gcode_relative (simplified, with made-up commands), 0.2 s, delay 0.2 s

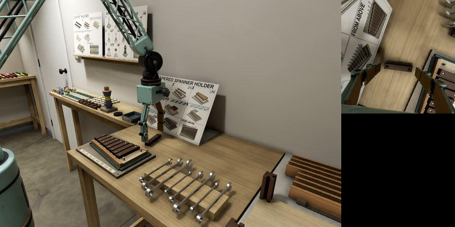R 648 -252 43, 0 0 -100, -97 -23 0, 128. Base. Camera 12 -930 481, 70 62 -34, 66 -75 -1

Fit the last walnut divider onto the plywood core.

G91 G1 X-0.1 Y0.3 Z-1.4
